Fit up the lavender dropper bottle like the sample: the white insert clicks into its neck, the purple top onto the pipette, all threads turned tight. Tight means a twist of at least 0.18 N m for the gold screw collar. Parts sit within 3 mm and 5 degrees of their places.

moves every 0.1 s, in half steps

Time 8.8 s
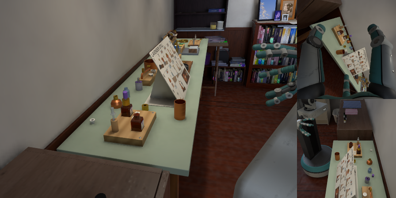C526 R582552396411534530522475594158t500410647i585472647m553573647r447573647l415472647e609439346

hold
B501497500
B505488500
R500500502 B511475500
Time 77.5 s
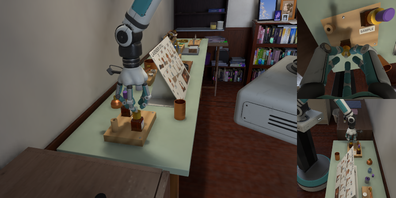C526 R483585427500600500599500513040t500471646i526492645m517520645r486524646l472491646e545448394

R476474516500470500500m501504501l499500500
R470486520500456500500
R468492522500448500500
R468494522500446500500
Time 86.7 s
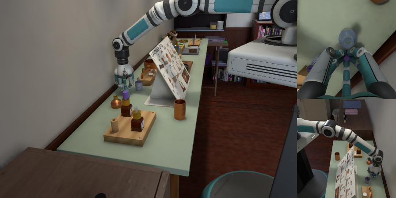C526 R461614528500600500426500568013t500484646i515495646m509512647r492511646l487496646e542505485

R502494500t500521487m482476479l528509480
R502480498
R504460496l528508480
R506432486500498500500
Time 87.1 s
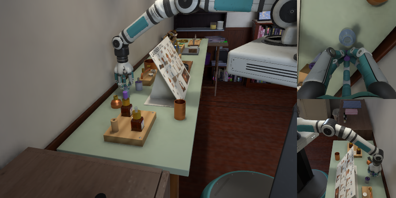C526 R461610528500600500426500568013t500485646i515495646m508512646r493511646l487497646e542501484

R510412474500496500500
R514408452500494500500
R518416434500492500500
R521428420500490500500
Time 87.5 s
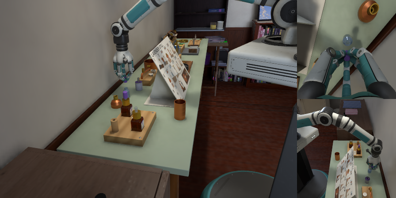C526 R464592518500600500424499565013t500485646i515495646m508512646r493511646l488497646e545481479

R523440410500488500500
R525452404498486498500
R525462400498484498500m483475479l528507481
R525470398500484500500
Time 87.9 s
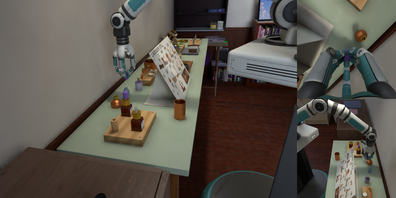C526 R468582498500600500417500556012t500485646i515495646m508512646r493511646l488497646e550464468

R525474396500484500500
R525478396498482500500
R527484396498480498500
R527488396500480500500
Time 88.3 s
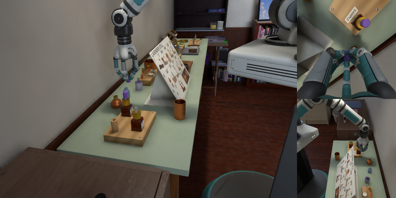C526 R473577475500600500411500545012t500485646i515495646m509512646r493511646l488497646e554455457

R527490394500482500500
R527494394498480500500
R527498394498478498500
R525500396498478500500
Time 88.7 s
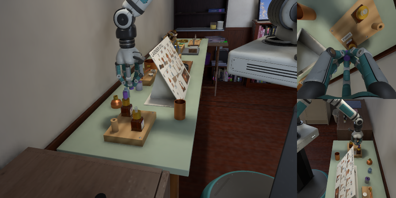C526 R478577452500600500405500531012t500485646i515495646m509512646r493511646l488497646e557449447

R525502396500480500500
R525506404500480500500
R521510416498482500500
R516508442498488500500
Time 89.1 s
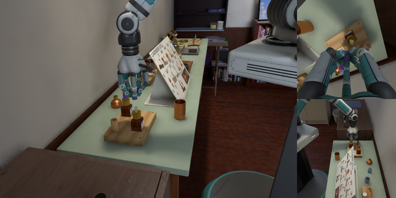C526 R483578431500600500401500516012t500485646i515495646m509512646r493511646l488497646e559448438

R512506466498492500500m484474478r515477479l528506480
R508504482
R504504492500498500500
hold
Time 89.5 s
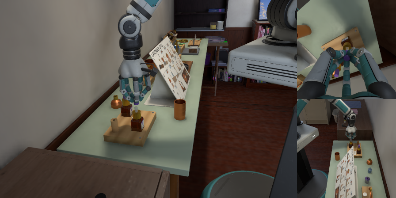C526 R484580426500600500401500513012t500485646i515495646m509512646r493511646l488496646e559448435

hold
hold
R502506500
R500514500
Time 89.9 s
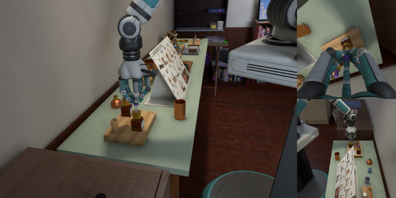C526 R484581426500600500401500512012t500485646i515495646m509512646r493511646l488496646e559449435

R500518500
R502516502
R502516502
R502516500
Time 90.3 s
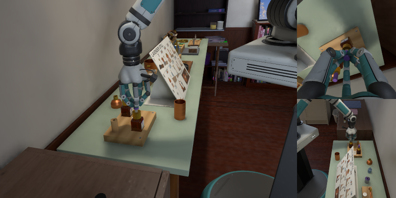C526 R484585426500600500401500512012t500485646i515495646m509512646r493511646l488496646e556451435

R502516500
R504516500
R504518500
R504526500
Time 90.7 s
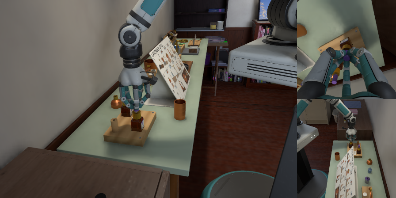C526 R483587426499600500401499512012t500485646i515495646m509512646r493510645l488496646e555452435

R504530502m483476479r516478480l528509479
R504534502
R504528502
R504518502
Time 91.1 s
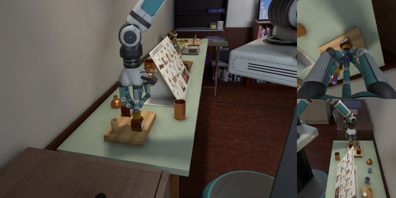C526 R483587426499600500401499512012t500485646i515495646m509512646r493510645l488496646e555452435

R504506502
R504494502
R504488502
R504484502
